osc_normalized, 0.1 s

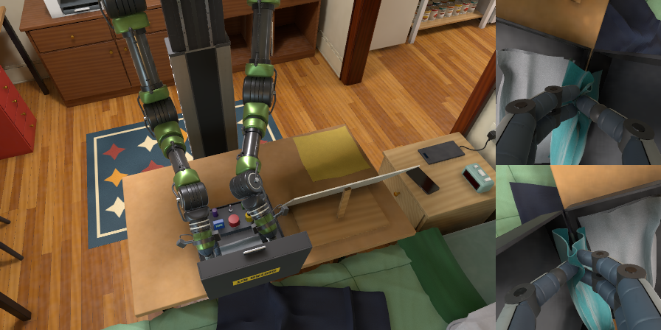R 732 -150 117, 26 14 -96, -95 19 -23, 0, tips 0 -8 146, 12 5 147, -12 4 148. L 732 34 119, 21 14 -97, 95 19 23, 0, tips 0 7 144, 12 -7 146, -12 -8 145. Base. Camera 1245 -159 1198, -61 15 -77, 29 96 -4

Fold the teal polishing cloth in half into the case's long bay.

[-0.038, 0.001, -0.034, -0.003, -0.013, 0.001, 1.00, 0.000, 0.000, 0.000, 0.000, 0.000, 0.000, 0.000, 0.000, 0.000, -0.036, 0.000, -0.035, -0.004, -0.013, -0.001, 1.00, 0.000, 0.000, 0.000, 0.000, 0.000, 0.000, 0.000, 0.000, 0.000, 0.000, 0.000, 0.000]
